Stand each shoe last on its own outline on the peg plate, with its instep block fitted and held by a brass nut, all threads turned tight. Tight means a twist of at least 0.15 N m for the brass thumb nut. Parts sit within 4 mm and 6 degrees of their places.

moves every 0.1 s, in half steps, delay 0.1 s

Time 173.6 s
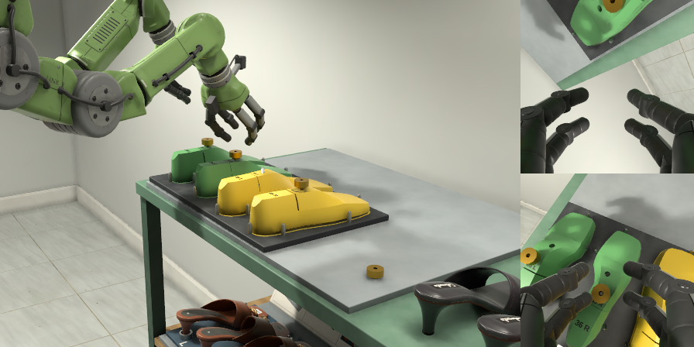C517 R492580591528582549585502448034t518474647i518525647m482525647r482475646e434548497 L465568642540585535409540510039t518528646i518473647m482472647r482528646e391558578

R552486403501540512500i500501500m500501500
R555504400501542512500t500498500i500503500m500503500r500497500e497496466 Le502502501
R557512399499542511500
R556514402499544511500t500498500
R556512402498544509500
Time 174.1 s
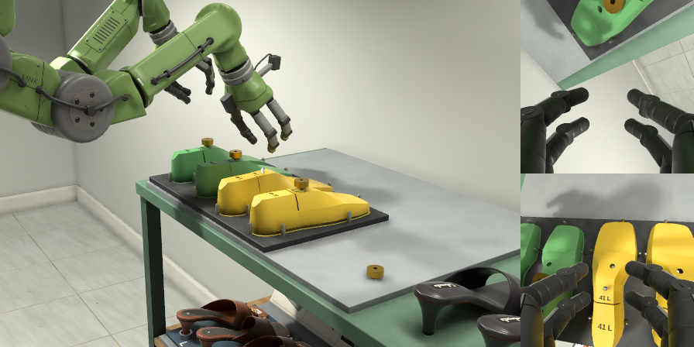C517 R506578565536585539561511421038t518473647i518527647m482527647r482473646e433547488 L465568642540585535409540510039t518528646i518473647m482472647r482528646e391559578

R555512400498544507500
R553512400498546507500
R553514400495546505500
R556514402495546504500
R556514402494546502500
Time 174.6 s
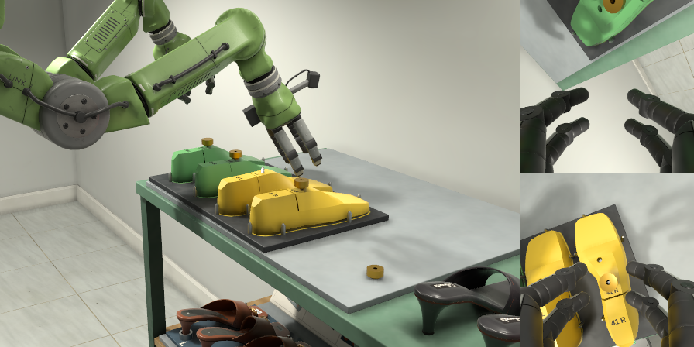C517 R521582539543588522524513404040t518472647i518528647m482528647r482472647e433548483 L465568642540585535409540510039t518528646i518473647m482472647r482528646e391559578

R556514402492548500500
R556512402489548499500
R554512404488548495500
R554514404488548493500
R554518402487548491500
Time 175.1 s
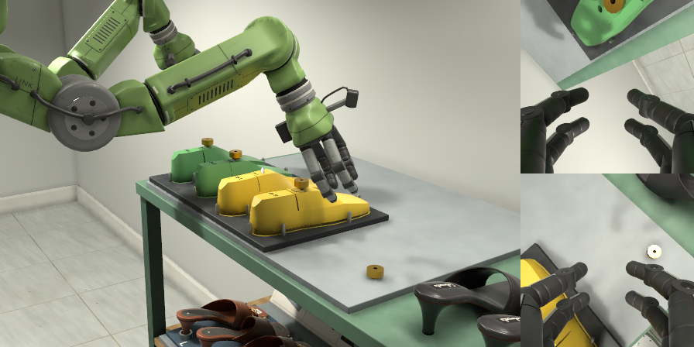C517 R536585513547588496481506402040t518472647i518528647m482528647r482472647e438548483 L465568642540585535409540510039t518528646i518473647m482472647r482528646e391559578

R551530407487546489500
R547546414488542487500
R536558436490530488500
R520562461494518493500
R507546481497508497500
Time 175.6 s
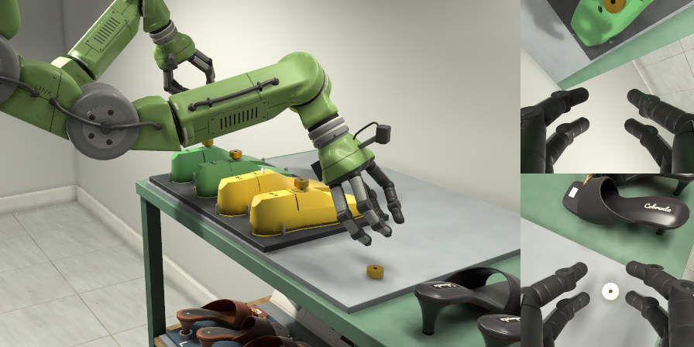C517 R548596491548583471449500414040t518472647i518528647m482528647r482472646e445551483 L465568642540585535409540510039t518528646i518473647m482472647r482528646e391559578

R500520494
R498504499499500498500
hold
hold
hold
R498520501
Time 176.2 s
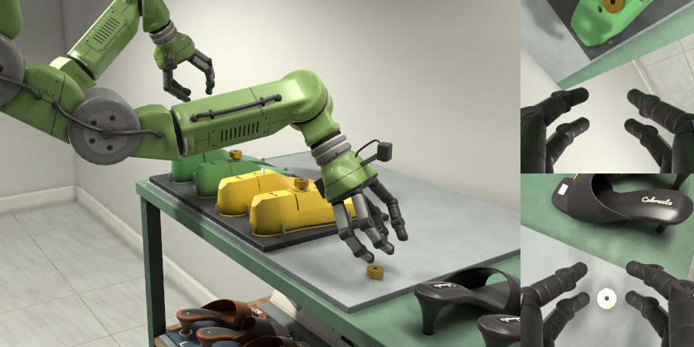C517 R549601490549582470447500415040t518472647i518528647m482528647r482472647e445553483 L465568642540585535409540510039t518528646i518473647m482472647r482528646e391559578

R499538502
R499542502
R498532501
R498516499
R498504499
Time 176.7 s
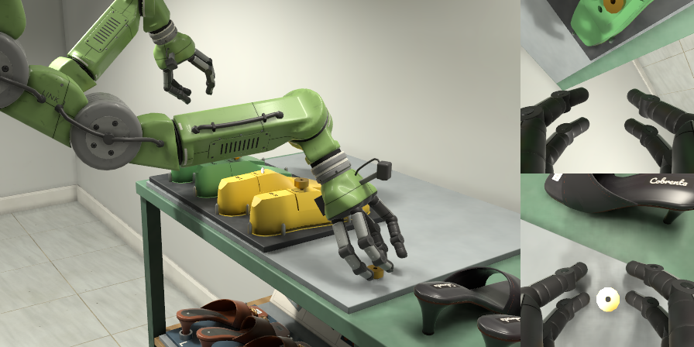C517 R549609490549582469447500415040t518472647i518528647m482528647r482472646e445555483 L465568642540585535409539510039t518528646i518473647m482472647r482528646e391559578

hold
Rt500503500i500497500m500497500r500503500
Rt500505500i500495500m500495500r500505500
Rt500505500i500495500
Rt500505500i500495500m500495500r500505500
Rt500505500i500495500m500495500r500505500
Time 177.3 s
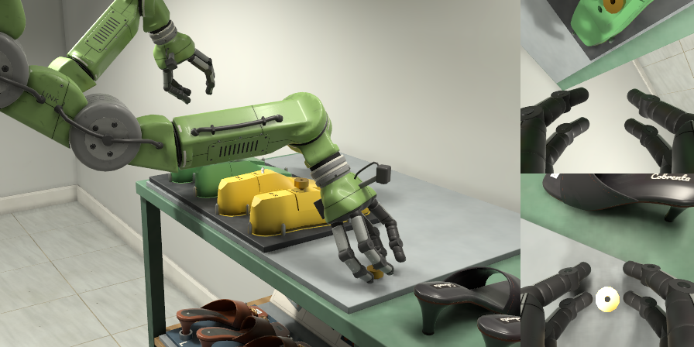C517 R549609490549582470447500415031t518476647i518524647m482525647r482476646e445555483 L465568642540585535409540510039t518528646i518473647m482472647r482528646e391559578

Rt500505500i500495500m500495500r500505500
Rt500505500i500495500m500494500r500505500
Rt500505500i500495500m500494500r500505500
Rt500505500i500495500m500494500r500501500
Rt500505500i500495500m500499499r500499500
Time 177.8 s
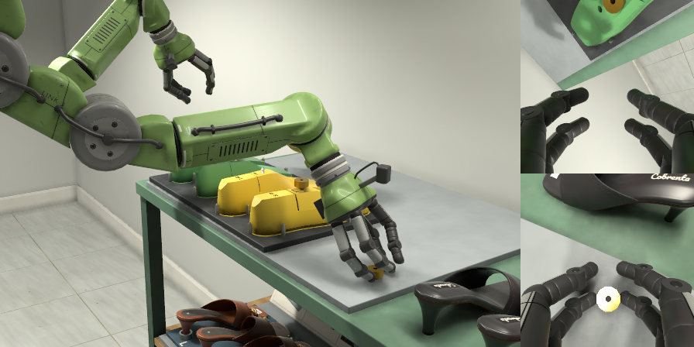C517 R549609490549582470447500415017t518484647i518517647m482521647r482481647e445555483 L465568642540585535409540510039t518528646i518473647m482472647r482528646e391559578

Rt500505500i500494500m500499499
Rt500505500i500494500
Rt500505500i500494500
Rt500505500i500494500
Rt500503498i500495497m500494498r500506498
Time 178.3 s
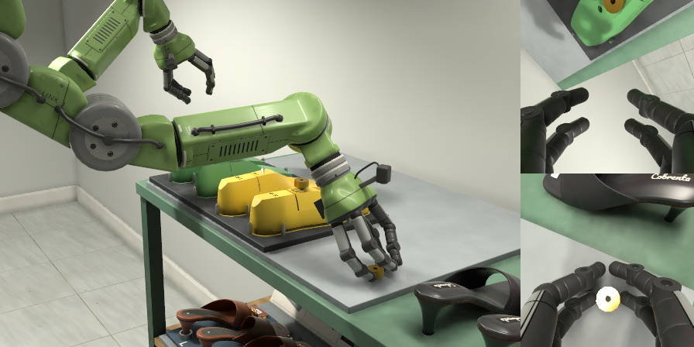C517 R549609490549582470447500415001t518492647i518509647m482520647r482480647e445555483 L465568642540585535409539510039t518528646i518473647m482472647r482528646e391559578

Rt500513493i500480489m500478491r500522491
Rt500517490i500475484m500472487r500528487
Rt500509495i500485492m500482493r500517493
Rt500501499i500496498m500493498r500506498
Rt500499499i500499499m500496499r500503499
